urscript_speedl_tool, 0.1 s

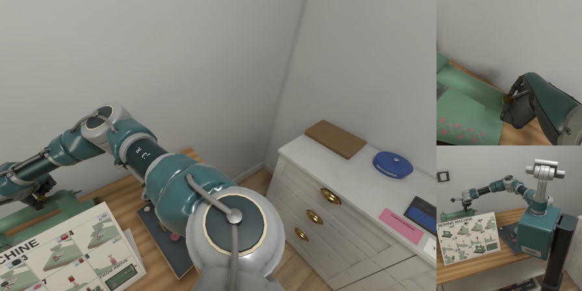R -583 554 327, 0 100 3, -53 -3 85, 11, tips 19 29 107, 17 65 109, 7 45 69, -10 42 62, -21 40 56. Base. Head -80 43. Camera 752, 0 68 73, 100 0 0

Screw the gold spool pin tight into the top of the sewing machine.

speedl(in_tool([0.000, 0.000, 0.000, 0.00, 0.00, 0.00]), a=5)
rq_move(220)
set_thumb([-0.046, 0.003, -0.001])
set_index([0.047, -0.007, -0.002])
set_middle([0.000, 0.000, 0.000])
set_ring([0.000, 0.000, 0.000])
set_little([0.000, 0.000, 0.000])
set_base([0.000, 0.000, 0.00])
set_head([0.00, 0.00])
